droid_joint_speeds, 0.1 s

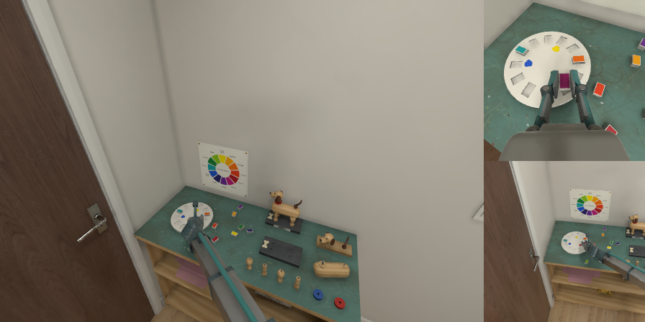R joints -54 78 173 175 136 31 54, 685 729 76, 74 41 -54, 48 -88 -1, 19. Torso joints 680. Base. Camera 38 205 894, 79 34 -51, 39 -92 0

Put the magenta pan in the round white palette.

[-0.06, -0.08, 0.018, 0.017, -0.08, -0.02, 0.02, 0.84, 0.000, 0.000, 0.000, 0.00]
